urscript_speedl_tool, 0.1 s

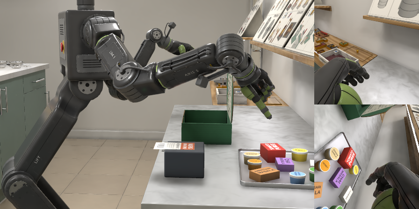R 288 223 1219, 57 82 -5, 14 -3 99, 41, tips 15 8 124, 15 85 126, 6 44 75, -10 40 66, -22 39 60. L 174 164 2185, 59 74 -31, -61 16 -78, 62, tips 15 -9 125, 21 -85 126, 4 -86 125, -12 -86 122, -27 -88 109. Base. Camera 415, 0 17 99, 100 0 0

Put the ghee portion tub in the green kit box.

speedl(in_tool([0.001, -0.003, 0.015, 0.06, -0.04, -0.10]), a=5) # right
rq_move(145) # right
set_thumb([0.000, 0.000, 0.000]) # right
set_index([0.000, 0.000, 0.000]) # right
set_middle([0.000, 0.000, 0.000]) # right
set_ring([0.000, 0.000, 0.000]) # right
set_little([0.000, 0.000, 0.000]) # right
speedl(in_tool([-0.052, 0.011, 0.017, -0.18, 0.04, -0.33]), a=5) # left
rq_move(91) # left
set_thumb([0.000, 0.000, 0.000]) # left
set_index([0.000, 0.000, 0.000]) # left
set_middle([0.000, 0.000, 0.000]) # left
set_ring([0.000, 0.000, 0.000]) # left
set_little([0.000, 0.000, 0.000]) # left
set_base([0.000, 0.000, 0.00])
